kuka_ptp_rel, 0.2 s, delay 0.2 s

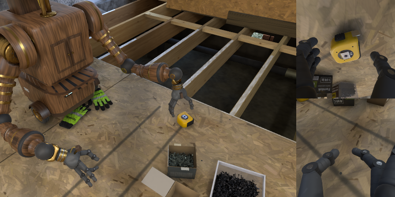R joints -5 31 102 72 -54 42, 555 -261 97, 59 59 -55, 69 -72 -4, 26, tips 0 -23 145, 23 100 131, 0 21 147, -23 100 131. L joints 29 13 75 18 -86 -132, 677 327 73, 32 -8 -94, 60 79 13, 109, tips 0 64 146, 23 -64 147, 0 -63 147, -23 -64 147. Torso joints 16. Camera 1150 -630 1015, -47 62 -63, 80 60 -1

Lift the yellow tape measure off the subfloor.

R: GRIP(26.3)
L: PTP_REL {A1 0.58, A2 -0.47, A3 -2.65, A4 -0.40, A5 2.01, A6 -0.57}
L: GRIP(91.5)
L: SET_thumb({thumb_x 0.0, thumb_y 4.3, thumb_z 0.1})
L: SET_index({index_x 0.0, index_y -1.1, index_z -0.3})
L: SET_middle({middle_x 0.0, middle_y -0.4, middle_z -0.3})
L: SET_ring({ring_x 0.0, ring_y -1.1, ring_z -0.3})
